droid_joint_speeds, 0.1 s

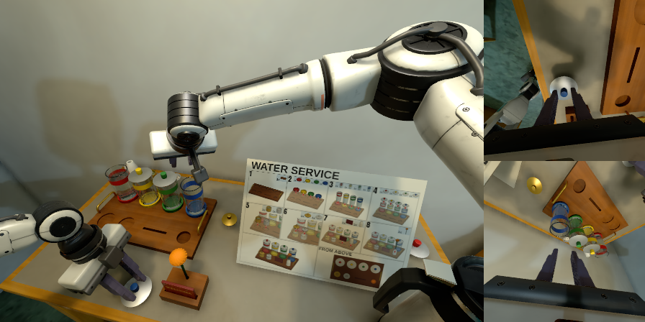R joints 109 10 -113 86 72 -55 -98, 622 31 244, 61 16 -77, -12 99 11, 33. L joints 80 48 -104 99 94 -64 113, 421 187 31, -11 -22 -97, 91 -42 -1, 33. Torso joints 385. Base. Head -14 38. Camera 154 -21 588, 77 -19 -61, -24 -97 0

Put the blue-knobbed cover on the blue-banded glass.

[0.25, 0.67, 0.10, 0.75, -0.07, -0.25, 0.77, 0.74, 0.00, 0.00, 0.00, 0.00, 0.00, 0.00, 0.01, 1.00, -0.001, 0.000, 0.000, 0.00, 0.00, 0.00]
